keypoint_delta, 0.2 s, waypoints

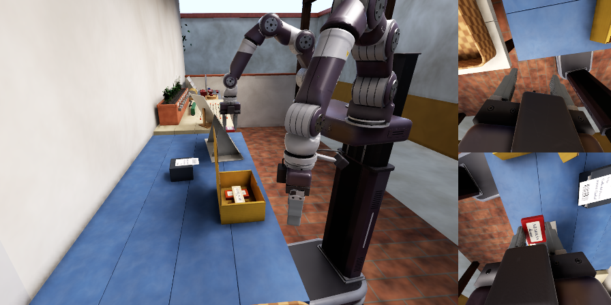R -1 325 1087, -1 100 0, -99 -1 -11, 41. L 152 346 460, 0 100 1, 25 -1 97, 69. Base. Camera 1344, -1 39 92, 100 1 0

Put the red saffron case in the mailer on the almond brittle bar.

R500500501495500498504500500 L499500500502499500501500501 B485545472
